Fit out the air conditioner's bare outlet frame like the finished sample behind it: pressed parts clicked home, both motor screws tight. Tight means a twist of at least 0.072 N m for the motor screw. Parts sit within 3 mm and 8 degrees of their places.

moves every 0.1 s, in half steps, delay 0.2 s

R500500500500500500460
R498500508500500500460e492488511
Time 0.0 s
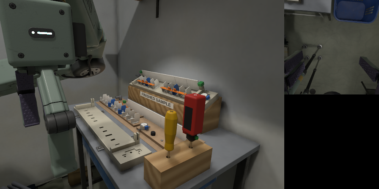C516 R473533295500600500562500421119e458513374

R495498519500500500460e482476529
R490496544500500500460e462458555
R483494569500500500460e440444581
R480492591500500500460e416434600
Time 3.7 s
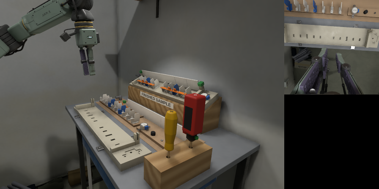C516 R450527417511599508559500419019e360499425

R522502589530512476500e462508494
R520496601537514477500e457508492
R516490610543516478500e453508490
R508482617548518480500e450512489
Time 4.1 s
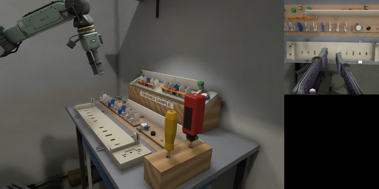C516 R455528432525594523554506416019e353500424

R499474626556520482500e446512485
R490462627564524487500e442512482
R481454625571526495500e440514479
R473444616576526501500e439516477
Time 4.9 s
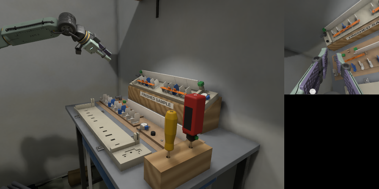C516 R449511482552541575524577441019e331505416

R453434535596530540500e439518461
R472434511597532542500e448518465
R507430487591536536500e470516480
R545428466579544527500e495510498
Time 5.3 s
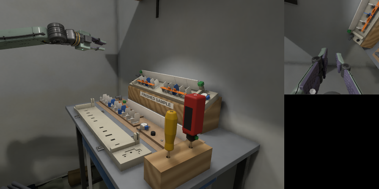C516 R440499490561509578497600491019e319508408

R579428445564552517500e519504517
R595438429553558514500e535502531
R595458420544558517500e543502536
R587482417539556521500e547500535
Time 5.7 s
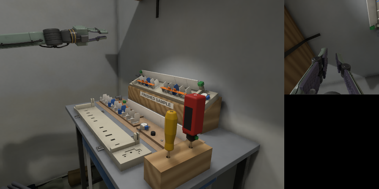C516 R451484482584486553486588545019e321508410

R579510419535554531500e552500535
R567528426533550534500e553498533
R551550440531546542500e553496530
R534566454526540547500e554494527
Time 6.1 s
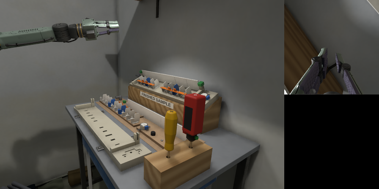C516 R468482466599493513495570571019e331507417

R517576470522532552500e552492524
R505582484521526555500e550490520
R492584498518520556500e551488517
R480582509516514557500e550490516
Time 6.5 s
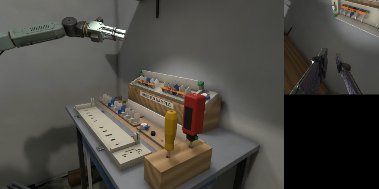C516 R474498457594532487494552585019e342506422

R470578519514510558500e552492515
R460570527513504559500e551492513
R452562533512500558500e550488511
R448552534510496554500e544490510
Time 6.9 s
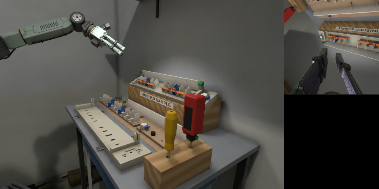C516 R468514461573567486482539590019e352505425

R445542533508492551500e541492507
R442534532507490549500e540494505
R445522528505488545500e539492504
R446514523505488541500e534492504
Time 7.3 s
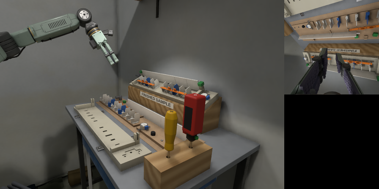C516 R458523467548587492468526591019e360504426

R449508519504488539500e533492502
R452504517503488535500e528494501
R458500514503488530500e526496502
R463498512503488526500e522496502
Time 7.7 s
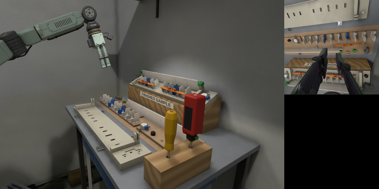C516 R446526472519598498454511588019e366503427

R470498508501490522500e521496500
R475498505501492518500e516498500
R481498504500494512500e512500500
R488498502500496509500e506498499
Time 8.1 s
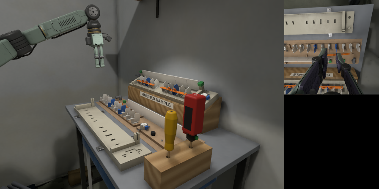C516 R439525474504600500446502584019e370502427

Re504498500
hold
R500500500
hold
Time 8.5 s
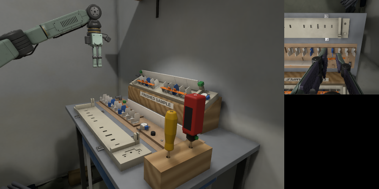C516 R438525474500600500445500583019e371502427

hold
B502501500
B509507500
B521517500
B532527500
B540533500
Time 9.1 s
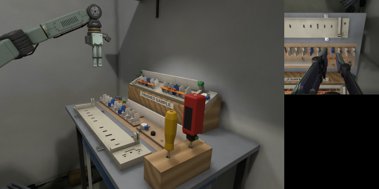C516 R438524476500600500445500583019e372502432

B544536500
B543534500
B536529500
B527522500
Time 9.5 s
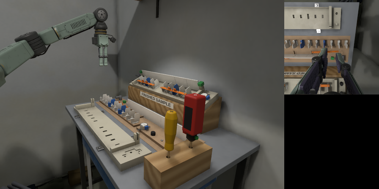C516 R443525498500600500445500583019e377502453

B515512500
hold
hold
hold
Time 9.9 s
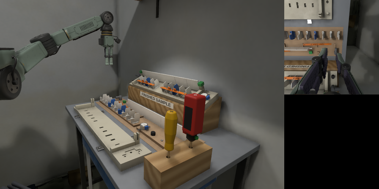C516 R446525511500600500445500583019e379502463

hold
hold
hold
hold
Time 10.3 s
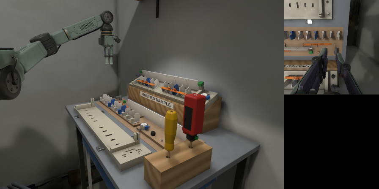C516 R446525510500600500445500583019e379502463

R497512502e493496499
R494528506e482496496
R489554509e469500497
R484576511e463510500
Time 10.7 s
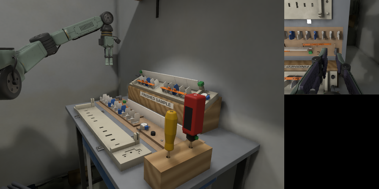C516 R445527510500600500445500583019e377502462

R478594514e459528505
R477602517
R477606517
R479604516
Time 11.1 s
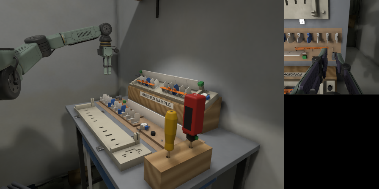C516 R441545513500600500445500583019e370507463

R480600513500498500500
R484588511
R490564508
R497542504
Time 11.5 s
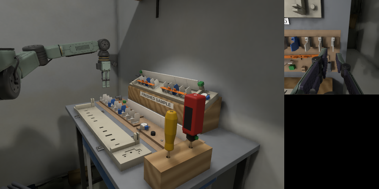C516 R438566516500600500444500583019e365517465

R500520500
hold
hold
hold
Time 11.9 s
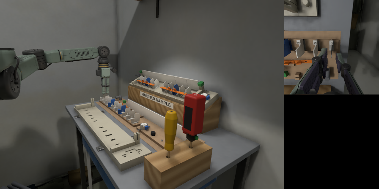C516 R437571516500600500444500583019e364520465

hold
R500512500
R499524498500502500500
R499532498
R501526497
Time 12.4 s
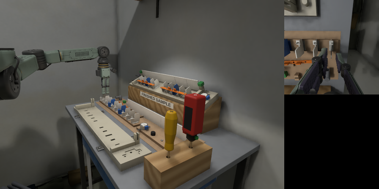C516 R437574516500600500444500583019e363521465

hold
R500504500
hold
R498500501500500500480
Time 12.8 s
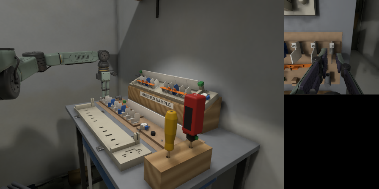C516 R437577516500600500445500583019e363522465

R500500500
hold
hold
hold
hold
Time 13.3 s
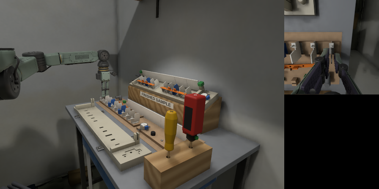C516 R437577516500600500445500583002e363522465

hold
hold
hold
hold
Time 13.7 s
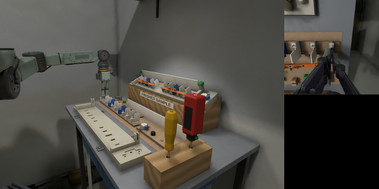C516 R437577516500600500445500583001e363522465

R500488500
R499470498
R499444489
R494426473
R487424448
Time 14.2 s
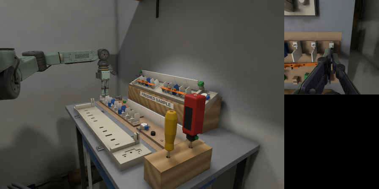C516 R437571515500600500445500583001e363519465

R479438422
R476458403
R474476396
R475494393e443500477
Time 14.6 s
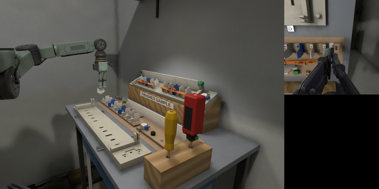C516 R434559504500600501445499583001e354512460

R475504393
R476518395
R475532397
R481550417
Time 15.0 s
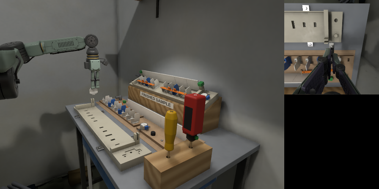C516 R429558482500600501445499583001e342512455

R486562442
R494558469
R498542488
R501520497
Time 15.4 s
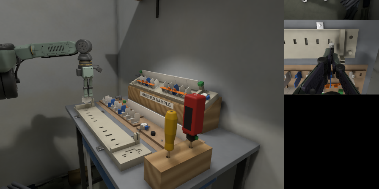C516 R425569467500600500445500583001e336516453

hold
hold
hold
R499508498
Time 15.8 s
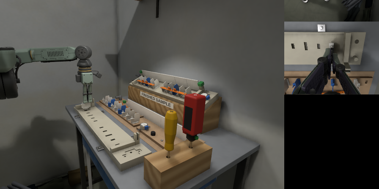C516 R425572466500600500445500583001e336518453

R499516498
R499522498
R500522500
R500522500
R500520500
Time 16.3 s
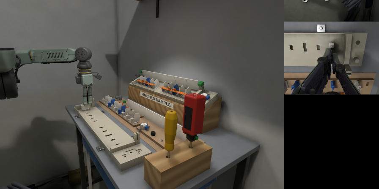C516 R425575466500600500445500583001e336519453

R500520500
hold
hold
R500518500
R500512500
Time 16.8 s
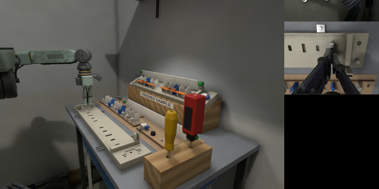C516 R425576466500600500445500583001e336520453

R500504500
R500500500
R500496500
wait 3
R500498500
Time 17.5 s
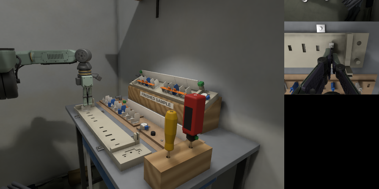C516 R425576466500600500445500583001e335519453

R500500500500500500510
hold
hold
hold
hold
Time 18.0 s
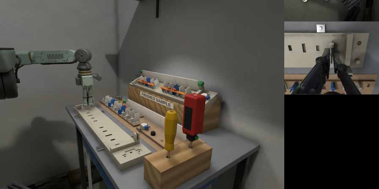C516 R425576466500600500445500583015e335519453

hold
R500488500
R501474502
R505460513
R514458529500500500504
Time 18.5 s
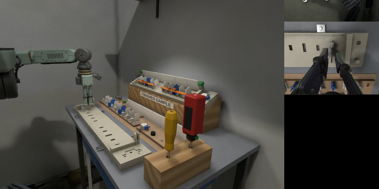C516 R425573466500600500445500583016e336518453

R525468557
R536482581
R543492597
R545498601
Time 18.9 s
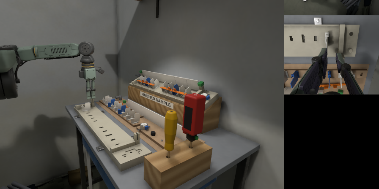C516 R430567477500600500445500583020e342515456

R546500603
R544502599
R541508589
R533518571
